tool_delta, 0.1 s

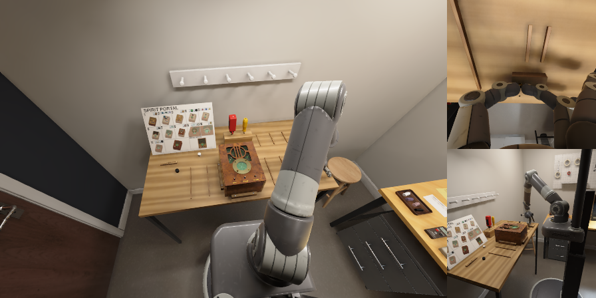R 485 793 462, 6 99 -12, 99 -4 15, 1, tips 0 -15 158, 30 124 157, 0 10 161, -30 114 165. Base. Head -5 50. Camera 822, 0 77 64, 100 0 0

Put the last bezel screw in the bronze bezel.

R499500491500500500499t500503498i500502498m500494497r500500500 B500500500 E500500
